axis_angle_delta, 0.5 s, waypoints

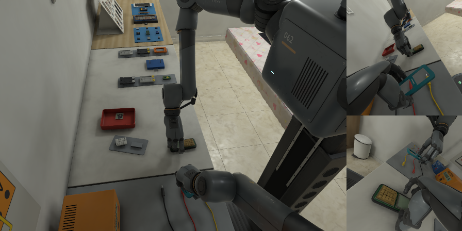R 378 -174 13, 0 0 -100, 16 99 0, 28, tips 17 16 108, 27 77 109, 6 44 73, -13 40 65. L 394 53 78, -1 0 -100, -30 95 0, 43, tips 17 -17 123, 26 -76 125, 6 -76 124, -14 -43 57. Base. Camera 555 400 783, -19 -68 -70, -97 25 2

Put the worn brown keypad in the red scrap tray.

right position: -3.3 0.0 2.2; rotation: 0.07 0.02 -1.00 0.5; thumb: 0.0 0.0 0.0; index: 0.0 0.0 0.0; middle: 0.0 0.0 0.1; ring: 0.0 0.0 0.1
left gripper: 2.7; thumb: 0.1 -1.7 -0.3; index: -0.1 0.9 -0.1; middle: 0.0 0.8 -0.2; ring: 0.0 0.0 0.0
base: 0.0 0.0 0.0
